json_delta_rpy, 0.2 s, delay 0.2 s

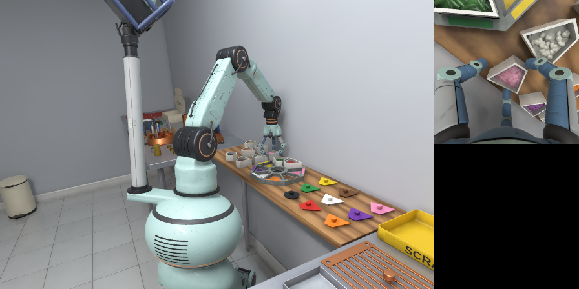R 473 -177 40, 1 0 -100, 44 90 0, 74, tips 0 -45 146, 39 22 147, -39 22 147. Camera -854 -420 512, 88 36 -29, 36 -93 -9

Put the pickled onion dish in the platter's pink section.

{"arm": {"position": {"x": -0.3, "y": 0.0, "z": -0.6}, "grip": 0.49, "thumb": {"thumb_x": 0.0, "thumb_y": -0.1, "thumb_z": 1.0}, "index": {"index_x": 1.5, "index_y": 1.3, "index_z": 1.0}, "middle": {"middle_x": -1.7, "middle_y": 1.5, "middle_z": 1.1}}}
